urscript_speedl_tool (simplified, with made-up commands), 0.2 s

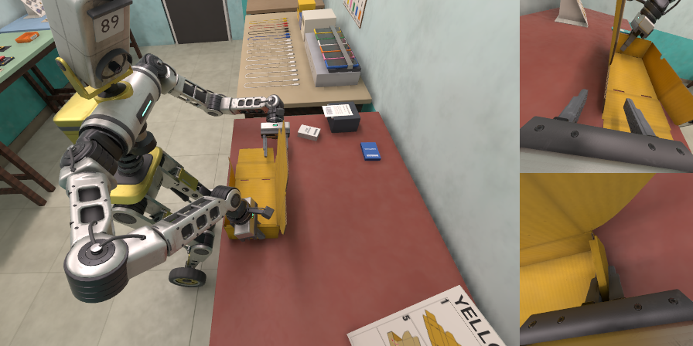R -43 698 341, 36 93 0, -1 0 -100, 9. L 16 673 652, -3 44 -90, -100 0 3, 65. Base. Camera 731, -5 77 64, 100 7 0

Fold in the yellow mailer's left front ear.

right: speedl(in_tool([-0.002, 0.051, -0.001, 0.00, 0.00, 0.00]), a=5)
right: rq_move(255)
left: speedl(in_tool([-0.024, 0.103, -0.013, 0.00, 0.12, 0.00]), a=5)
left: rq_move(104)
set_base([0.000, 0.000, 0.00])
